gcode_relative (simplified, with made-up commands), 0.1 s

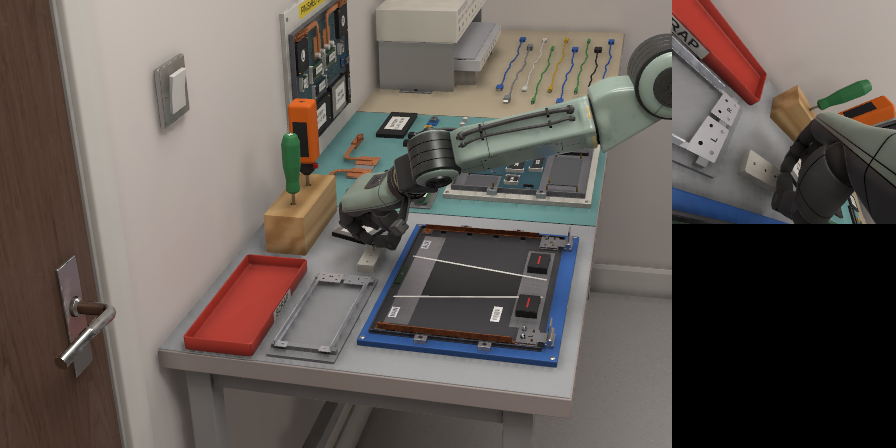R 640 -278 11, -17 -37 -91, 75 -65 13, 0, tips 22 46 129, 25 66 131, 8 53 80, -13 50 71. Base. Camera 883 1237 753, -11 -90 -42, -99 14 -5

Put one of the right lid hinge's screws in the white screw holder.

G91 G1 X0.1 Y-0.1 Z-1.3
